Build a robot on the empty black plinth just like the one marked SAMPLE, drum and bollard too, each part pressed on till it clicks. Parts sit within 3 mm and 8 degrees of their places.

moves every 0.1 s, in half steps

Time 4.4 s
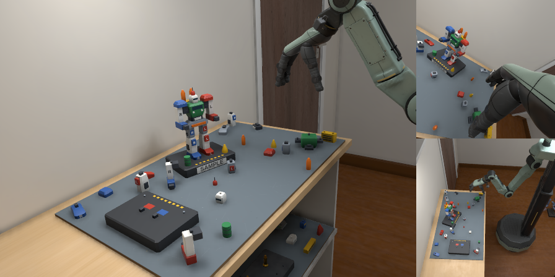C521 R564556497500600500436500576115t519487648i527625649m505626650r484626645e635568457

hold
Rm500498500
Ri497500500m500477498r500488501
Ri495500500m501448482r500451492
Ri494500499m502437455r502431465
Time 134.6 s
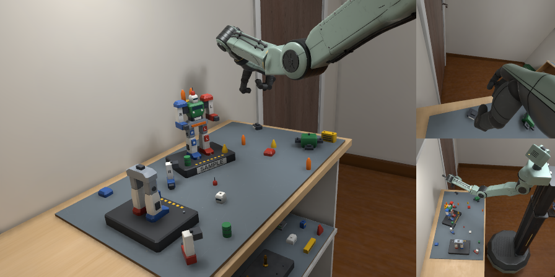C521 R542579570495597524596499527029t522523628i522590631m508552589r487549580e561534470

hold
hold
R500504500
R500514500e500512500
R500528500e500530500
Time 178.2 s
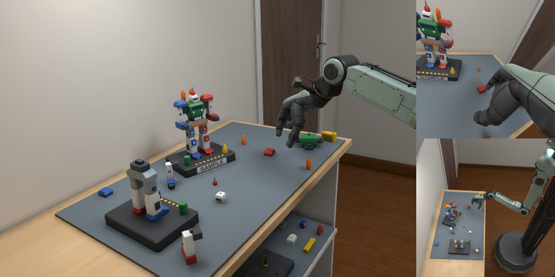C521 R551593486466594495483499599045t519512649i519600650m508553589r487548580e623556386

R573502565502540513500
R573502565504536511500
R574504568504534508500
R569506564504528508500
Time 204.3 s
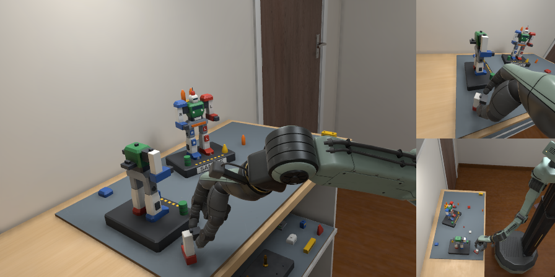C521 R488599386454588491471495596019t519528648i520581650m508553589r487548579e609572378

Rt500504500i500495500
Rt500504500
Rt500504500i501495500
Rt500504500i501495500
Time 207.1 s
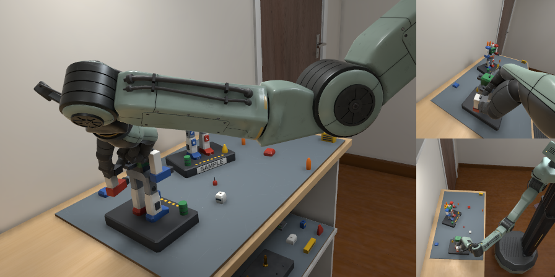C521 R449568401460587528549495587007t519537648i521571650m508554576r486552567e543531370

R464466570499514502500t504519494
R484468586498518499500
R510476587497520497500
R530486576497518497500
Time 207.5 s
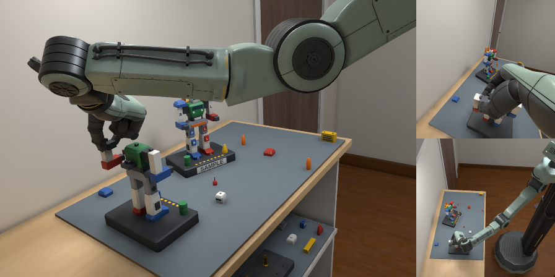C521 R444561420465588532561495579007t520537648i521571650m508554576r486552567e534518378

R535500543497512497500
R528514508
R515516492
R506510492
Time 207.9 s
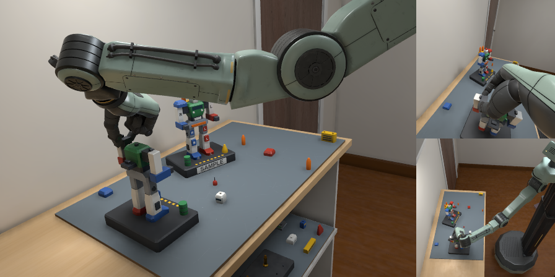C521 R450562425468589532565496576007t520537648i521571650m508554576r486552567e537523381

R503502497
hold
hold
hold
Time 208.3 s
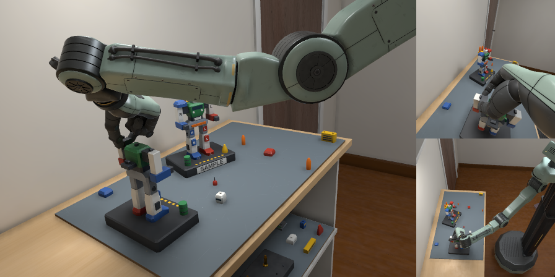C521 R450563425468589533565496576007t520537648i521571650m508554576r486552567e537523381

hold
R500502497502502501500
R503504497503502503500
R503504497
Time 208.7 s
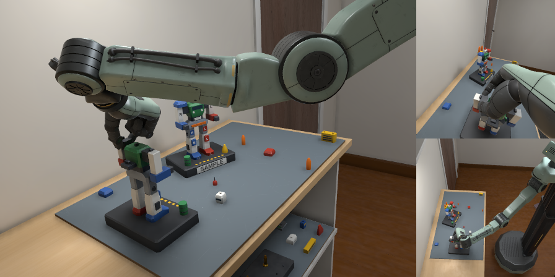C521 R450563424467588534566495575007t520537648i521571650m508554576r486552567e538524380

R501504498
R500504500
R500506500
R500510500
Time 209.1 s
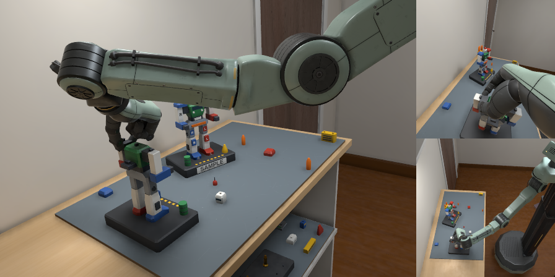C521 R451564424467588534566495575007t520537648i521571650m508554576r486552567e538524380

R500510500
hold
hold
R500512500t503523493i504476491
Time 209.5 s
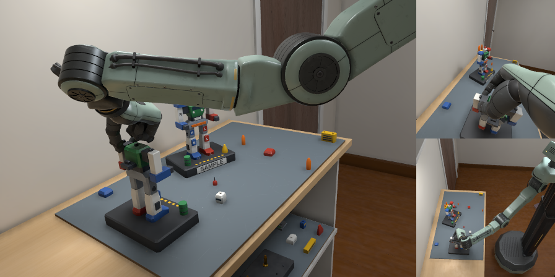C521 R451565424467588534566496575007t520537648i521571650m508554576r486552567e538524380

R500518500t503525492i505475490
R500522500
R500526500
Rt500524492i499474489
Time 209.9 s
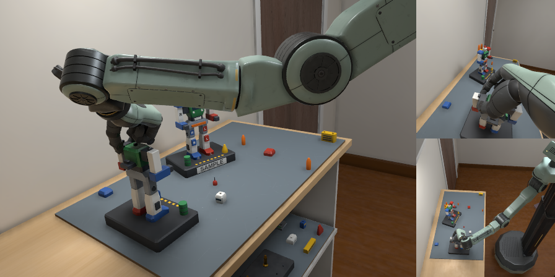C521 R451566424466587535566496575006t523537648i528571650m508554576r486552567e538524380

hold
R500510503
R502502501
R500496500
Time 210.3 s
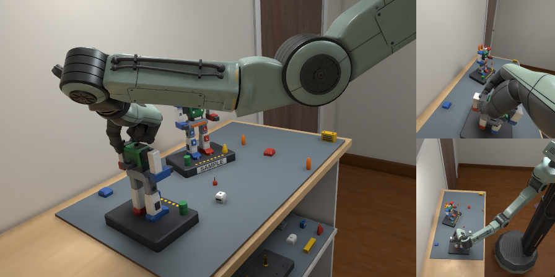C521 R451566424466588535566496575006t521537648i523571650m508554576r486552567e538524380

R500494500
R500494500
hold
hold
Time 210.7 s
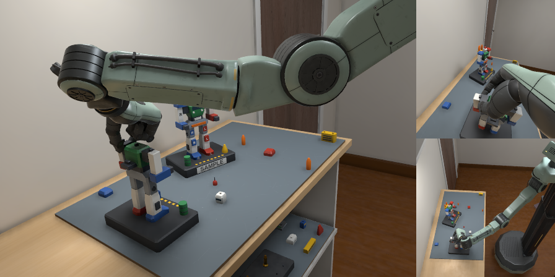C521 R451565424467588534566496575006t520537648i523571650m508554576r486552567e538524380

Rt505525492i503475490
hold
R500502500
hold
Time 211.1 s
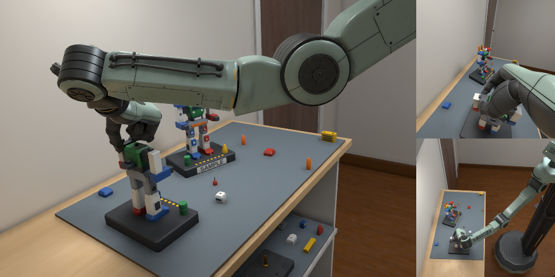C521 R451565424467588534566495575006t520537648i524572650m508554576r486552567e538524380

R502502501
R502504501
hold
hold
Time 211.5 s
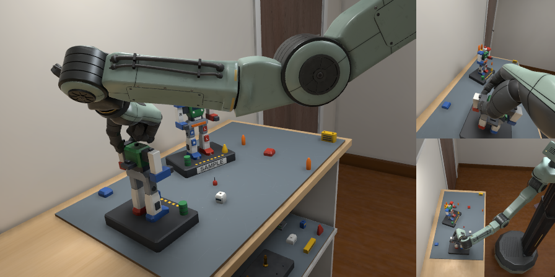C521 R451565424467588534566496575006t521537648i524572650m508554576r486552567e538524380

hold
R499504502500504500500t505533487i504466484
R497506500500510500500t505535485i504464482
R500514500t506536485
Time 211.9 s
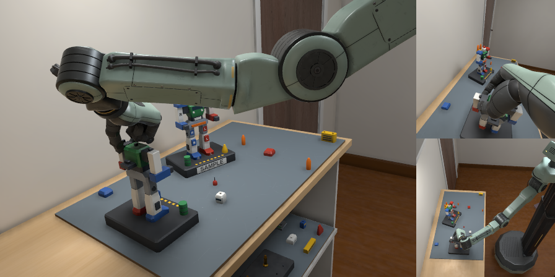C521 R450566424467588535568496574006t521537648i522571650m508554576r486552567e536521380

R500522500
R500526500
R500530500498500496500
R499530502498500490500t501535485
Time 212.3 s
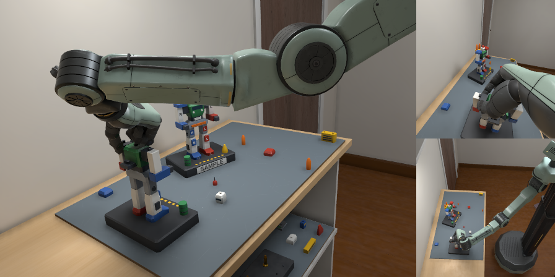C521 R450567424468587536569496572006t523538648i522572650m508554576r486552567e536520380

R499528502499500489500
R500528500502500494500
R504528498506500502500
R506528500502500507500
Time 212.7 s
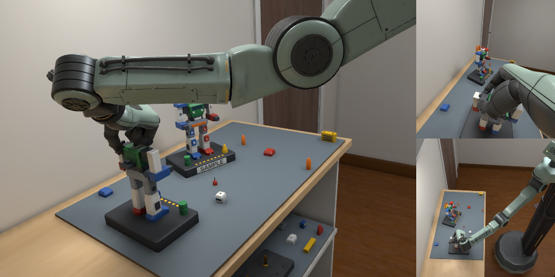C521 R450567424469587539569493572005t523538648i522572650m508554576r486552567e535519379

R504528501495500506500
R502528504490500502500
R500528506488500498500
R499526504489500491500
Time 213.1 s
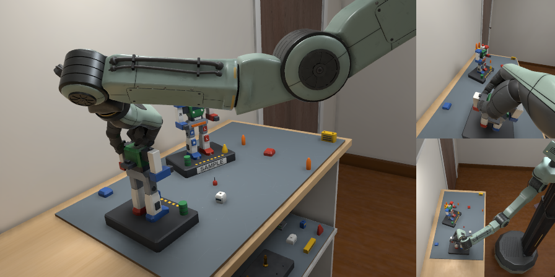C521 R451567424465587535569499572006t522538648i522572650m508554576r486552567e537523380

R499526502493500486500
R497526500500500487500
R498526499506500490500
R501516498504500498500
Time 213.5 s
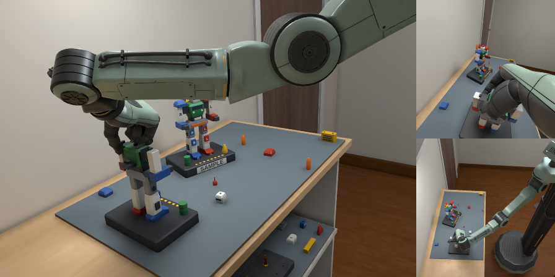C521 R450567424471589536569494572006t522538648i522572650m508554576r486552567e533516380

R503506500500500506500
R503498503
R502494501
R502496501500500500500
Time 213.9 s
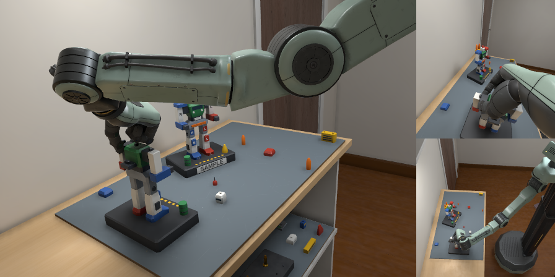C521 R450566424469588536569496572006t521538648i522572650m508554576r486552567e536520380

hold
hold
R500496500t503527490i505472488
R500494500t501510498i502490497
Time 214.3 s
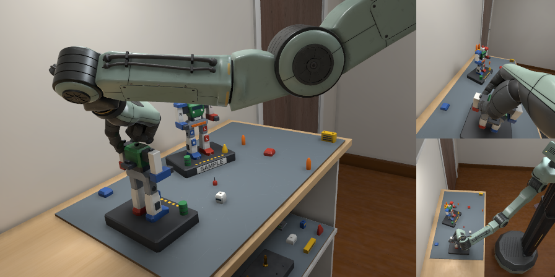C521 R450566424469588536570496572006t520538648i521572650m508554576r486552567e536521380

Rt500499500i501500500
R500492500i500501500
R502484501
R504476501t501500500i500500499
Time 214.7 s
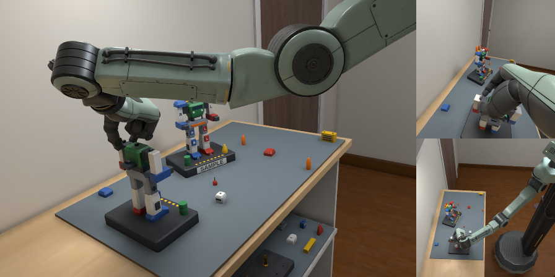C521 R451563424469588536570496572009t520536648i521574650m508554576r486552567e536520380

R513466509500496500500t501498500i500502500
R525456516498492499500t500494500i499507500m500498503r500498503
R534456521497492497500t499491500i498510500m500499505r501497507
R545474530498490496500t499490501i498511500m500498506r501497508
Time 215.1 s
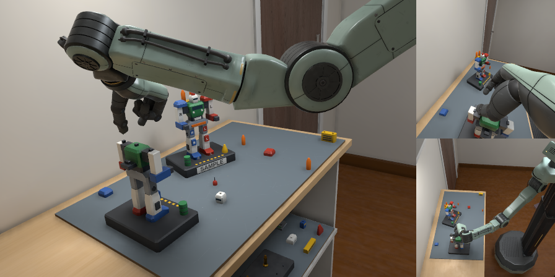C521 R456554427467589533565496576020t520528648i520582650m508552580r486549572e540527382

R554498538498488496500t499490501i499511500m500500508r500499507
R560512541498488496500t500489500i500511500m499500508r500500505
R569516545498486496500t500489500i500511500m499501506r500500503
R577522552497482495500t500489500i500511500
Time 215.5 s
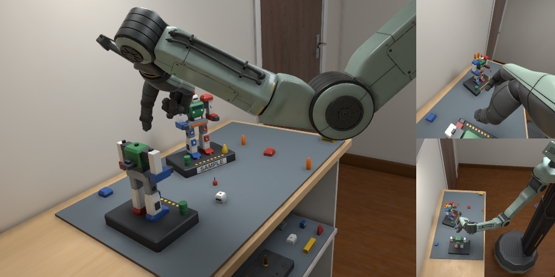C521 R470556437467590527556496583041t519515649i519597650m508552589r487549579e552542387

R584526558497478495500t500491500i500509500r500500501
R590528561496474492500t500495500
R592528562498472490500m500500501
R592526562498472490500
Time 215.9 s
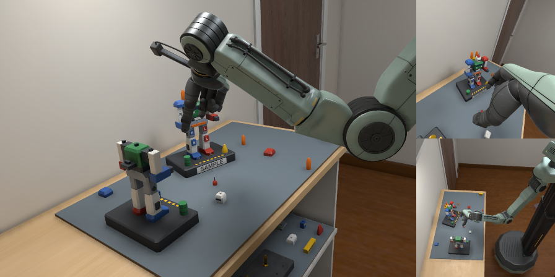C521 R490562450468593517537496593051t519508649i519604650m507553589r487549579e570556393

R590526561498472490500
R590528561496470489500
R590528561496470489500
R589526560498470490500
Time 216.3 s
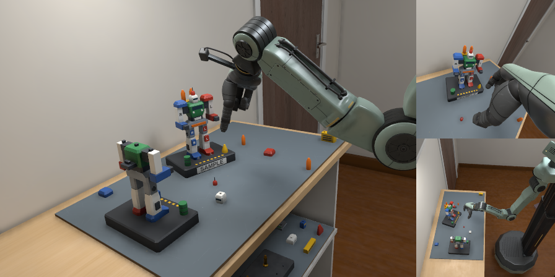C521 R510569464472596507514497599051t519508649i519604650m507553590r487549579e588564398

R589526560501468490500
R589528560502468488500
R589528560502470488500
R589526560501470490500
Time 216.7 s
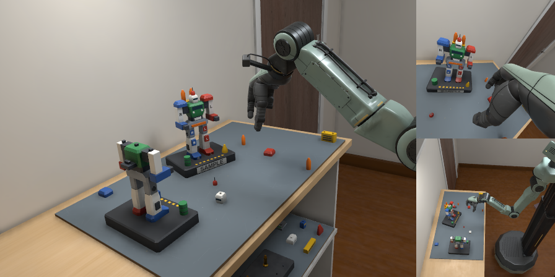C521 R530575477479598501489496599051t519508649i519604650m507553590r487549579e602569400

R589526560501468490500
R589528560502468488500
R589528560505470488500
R590528558505472491500
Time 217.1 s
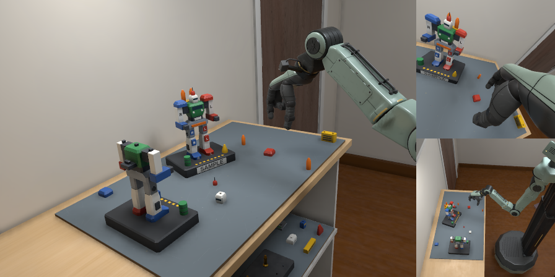C521 R550581491487599499465497594051t519508649i519604650m507553590r487549579e611570402

R590528558505472491500
R591526559505472491500
R593526561505474491500
R593528561505476491500
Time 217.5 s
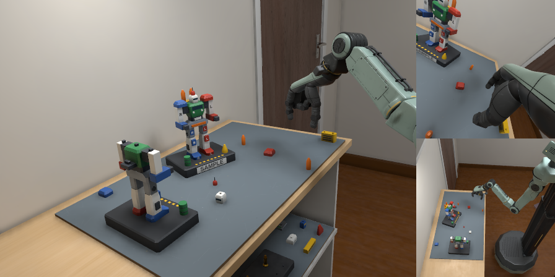C521 R571587504493600500446497584051t519508649i519604650m507553590r487549579e617569407

R593528561505478494500
R593528561505482494500
R588530557505484494500
R576532549504488495500
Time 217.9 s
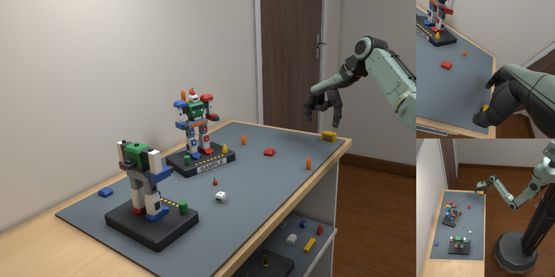C521 R591594518497600502434496575051t519508649i519604650m507553590r487549579e622567415

R561532539
R540530527
R522524514501500498500
R509514505
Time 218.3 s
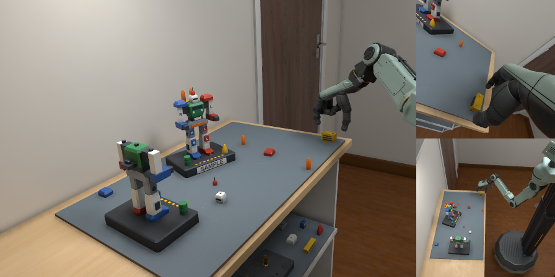C521 R599600523498600502433497574051t519508649i519604650m507553590r487549579e625566419

R503504503
hold
hold
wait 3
R496500502500490500500t500503500i500498500
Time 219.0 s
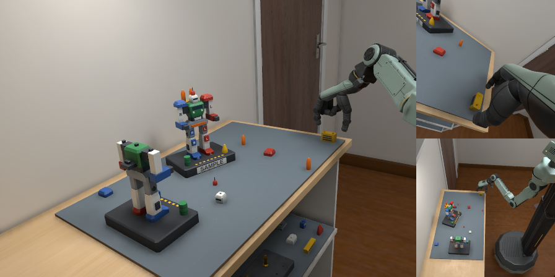C521 R599600523498600503433496574051t519508649i519604650m507553590r487549579e625566419

R495504503500480500500t500505500i500496500
R497514503500486500500i500496500
R499526502t500504500i500496500
R500534500t500504500i500496500
